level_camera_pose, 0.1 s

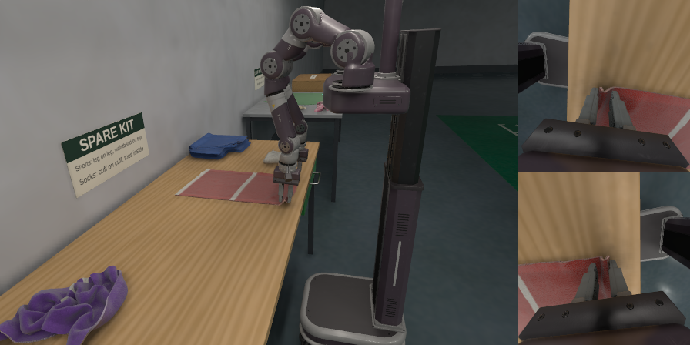R 138 579 1378, -9 100 0, 97 9 -24, 23. L 76 576 1135, -8 100 4, -97 -9 23, 23. Base. Camera 1401, -2 38 93, 100 5 0
R535645594491600500597509476023 L519644534492600504403491523023 B500500500

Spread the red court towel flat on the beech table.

R536645594491600499597508476034 L520644533493600504403492523034
